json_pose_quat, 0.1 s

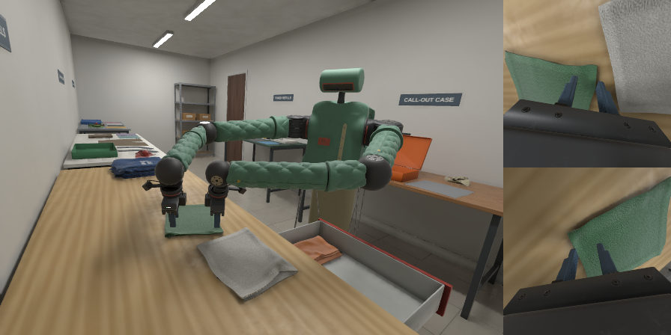R 905 -392 866, -25 -20 -95, -78 -54 31, 36. L 813 -268 860, -25 -20 -95, 78 54 -32, 36. Base. Camera 1466 208 1264, -86 -45 -24, -48 88 6
{"right": {"position": [0.905, -0.392, 0.866], "rotation": [0.146, 0.875, -0.456, -0.064], "gripper": 0.036}, "left": {"position": [0.813, -0.268, 0.860], "rotation": [0.066, -0.456, -0.875, 0.146], "gripper": 0.036}, "base": [0.000, 0.000, 0.000]}

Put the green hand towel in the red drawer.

{"right": {"position": [0.887, -0.395, 0.880], "rotation": [0.113, 0.850, -0.512, -0.053]}, "left": {"position": [0.812, -0.269, 0.872], "rotation": [0.051, -0.513, -0.849, 0.115]}}
